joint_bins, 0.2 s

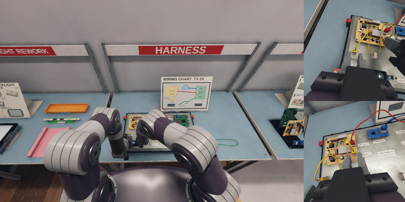R joints -43 43 57 68 51 -39 -11, 475 48 94, 72 1 -69, 0 -100 -1, 22. L joints -7 25 84 83 6 -56 2, 404 166 85, 71 0 -71, 1 -100 0, 22. Torso joints 882. Base. Camera 20 0 905, 65 -1 -76, -1 -100 0

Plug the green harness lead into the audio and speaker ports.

125 114 131 140 130 127 129 61 127 117 129 140 129 126 129 61 127 128 128 128
